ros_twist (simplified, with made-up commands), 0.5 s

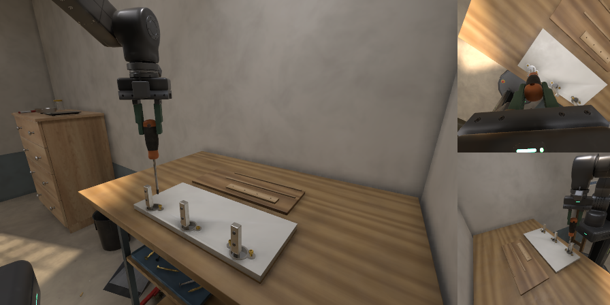R 428 204 1029, 0 0 -100, 82 -57 0, 32. Base. Camera 248 -323 1120, 61 74 -28, 77 -64 -1

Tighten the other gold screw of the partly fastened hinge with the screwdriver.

twist: {linear: {x: -0.001, y: -0.030, z: 0.000}, angular: {x: 0.00, y: -0.01, z: 2.22}}
gripper: {position: 0.023}
cmd_vel: {linear: {x: 0.000, y: 0.000}, angular: {z: 0.000}}
